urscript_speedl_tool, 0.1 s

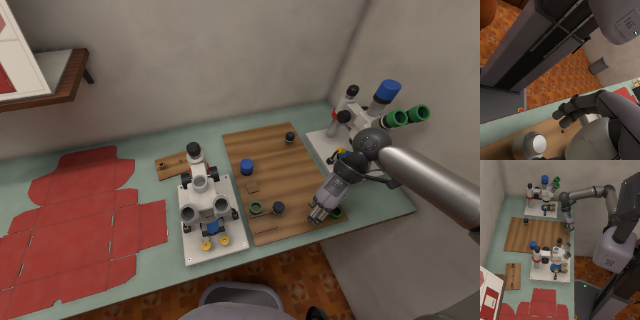R 209 496 199, 0 100 0, -74 0 -67, 48, tips 13 9 104, 20 70 105, 6 70 105, -9 34 55. Base. Camera 588, 0 81 59, 100 0 0

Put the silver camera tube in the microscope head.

speedl(in_tool([0.000, 0.000, 0.000, -0.02, -0.02, 0.00]), a=5)
rq_move(102)
set_thumb([0.000, 0.000, 0.000])
set_index([0.000, 0.000, 0.000])
set_middle([0.000, 0.000, 0.000])
set_ring([0.000, 0.000, 0.000])
set_base([0.000, 0.000, 0.00])
